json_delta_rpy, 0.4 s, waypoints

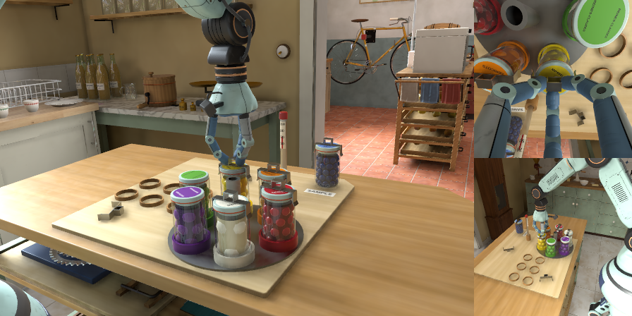R 497 -107 133, 1 0 -100, 44 90 0, 13, tips 0 -16 147, 15 10 147, -8 4 143. Base. Camera -143 -511 366, 81 51 -30, 52 -85 -4

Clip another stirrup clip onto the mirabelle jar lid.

{"arm": {"position": {"x": -0.1, "y": -0.1, "z": -16.1}, "rotation": {"roll": 0.0, "pitch": 0.1, "yaw": 0.0}, "grip": 0.00, "thumb": {"thumb_x": 1.0, "thumb_y": 10.9, "thumb_z": -4.9}, "index": {"index_x": -14.0, "index_y": -9.9, "index_z": -7.2}, "middle": {"middle_x": 5.0, "middle_y": -2.0, "middle_z": -3.0}}, "base": {"forward": 0.1, "left": 0.0, "turn_left": 0.0}}
